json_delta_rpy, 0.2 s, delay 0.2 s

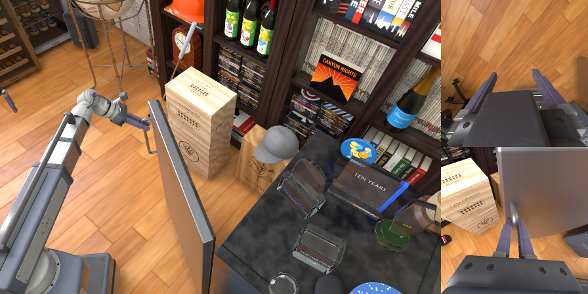R 603 -448 734, 4 -73 -68, -100 -6 0, 12. L 792 170 658, 0 0 -100, 0 -100 0, 80. Camera -228 -603 1697, 59 -11 -80, -10 -99 6

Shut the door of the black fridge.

{"right": {"position": {"x": 9.4, "y": -47.7, "z": 0.8}, "rotation": {"roll": 0.0, "pitch": 0.0, "yaw": -2.8}, "grip": 0.01}}
